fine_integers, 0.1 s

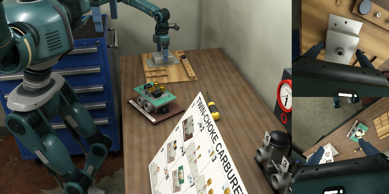R 390 -148 411, 0 0 -100, 0 100 0, 110. L 427 411 51, -1 0 -100, 48 -88 -1, 104. Base. Camera 738 -925 674, -25 80 -54, 96 26 -5
38951,-14762,41100,11,-31416,-6,11000,42654,41149,5100,-30366,-7807,169,10411,0,0,0

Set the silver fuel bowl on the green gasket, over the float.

38954,-14755,41077,11,-31416,-2,11000,42631,41177,4790,-30362,-7806,155,10411,-22,18,4
